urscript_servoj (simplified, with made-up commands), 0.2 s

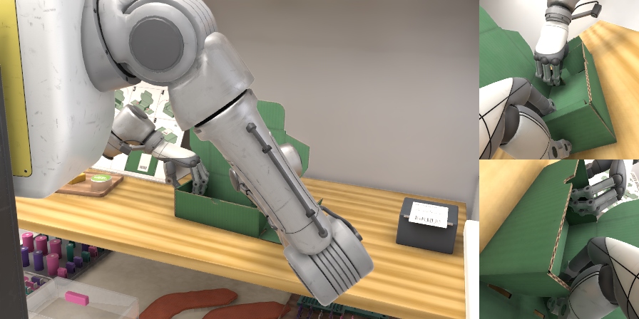R joints 4 37 -23 111 22 -47 -34, 605 -315 26, 53 -31 -79, 53 85 2, 0, tips 18 44 132, 24 57 135, 7 54 135, -11 52 129. L joints 72 23 -107 65 -9 23 81, 615 -112 35, 0 -23 -97, -3 97 -23, 5, tips 17 -41 132, 24 -59 133, 6 -65 136, -11 -71 132. Torso joints 828. Base. Camera -566 -445 540, 93 16 -31, 18 -98 3
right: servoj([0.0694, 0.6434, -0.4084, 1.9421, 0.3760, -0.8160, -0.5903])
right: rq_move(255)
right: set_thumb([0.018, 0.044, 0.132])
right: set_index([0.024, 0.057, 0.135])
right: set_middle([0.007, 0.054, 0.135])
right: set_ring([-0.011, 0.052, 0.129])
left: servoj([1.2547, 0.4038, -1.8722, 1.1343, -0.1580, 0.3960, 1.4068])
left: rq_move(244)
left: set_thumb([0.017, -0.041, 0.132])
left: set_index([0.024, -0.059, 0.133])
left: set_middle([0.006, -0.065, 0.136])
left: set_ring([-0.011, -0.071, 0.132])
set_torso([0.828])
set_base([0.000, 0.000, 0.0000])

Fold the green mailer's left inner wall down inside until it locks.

right: servoj([0.0658, 0.6382, -0.4121, 1.9274, 0.3725, -0.8030, -0.5964])
right: set_thumb([0.031, 0.080, 0.111])
right: set_index([0.020, 0.031, 0.121])
right: set_middle([0.005, 0.037, 0.124])
right: set_ring([-0.011, 0.051, 0.128])
left: servoj([1.2469, 0.4042, -1.8597, 1.1342, -0.1556, 0.3867, 1.4013])
left: rq_move(255)
left: set_thumb([0.021, -0.075, 0.114])
left: set_index([0.021, -0.040, 0.124])
left: set_middle([0.005, -0.049, 0.128])
left: set_ring([-0.011, -0.062, 0.129])
set_base([0.000, 0.000, 0.0004])
